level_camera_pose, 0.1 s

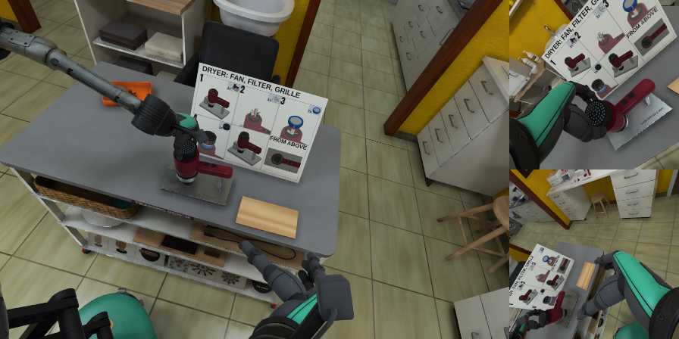R 103 381 139, -23 50 83, 92 39 2, 96, tips 15 -12 123, 21 106 124, 4 106 125, -13 107 122, -28 104 102. L -96 585 504, -2 100 1, -35 0 -94, 52, tips 15 -12 125, 24 -79 125, 6 -79 125, -10 -41 57, -22 -41 52. Base. Camera 760, 13 79 60, 99 -16 0
R526595285477550583592539502096t500500500i500500500m500500500r500500500l500500500 L476646376498600501465500406052t500500500i500500500m500500500r500500500l500500500 B500500500

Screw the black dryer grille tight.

L476646376499600500427499432037t500482498i499510499m500509498l500499499
